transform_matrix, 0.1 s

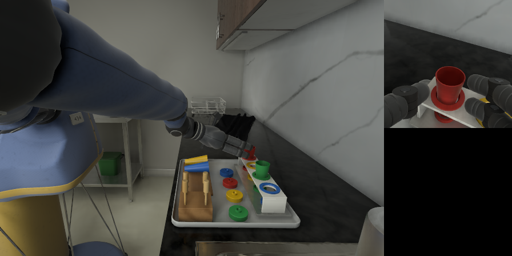R 769 -178 964, 88 23 -41, 28 -96 5, 43, tips 0 -34 177, 15 32 178, -15 32 178. Base. Camera 524 -839 1219, 9 96 -26, 100 -9 1
matrix: 0.386 0.277 0.880 0.769 0.155 -0.960 0.234 -0.178 0.910 0.046 -0.413 0.964; gripper: 0.043; thumb: 0.000 -0.034 0.177; index: 0.015 0.032 0.178; middle: -0.015 0.032 0.178
base: 0.000 0.000 0.000

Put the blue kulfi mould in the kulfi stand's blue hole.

matrix: 0.522 0.249 0.816 0.757 0.148 -0.968 0.201 -0.181 0.840 0.015 -0.542 0.967
base: 0.000 0.000 -0.001
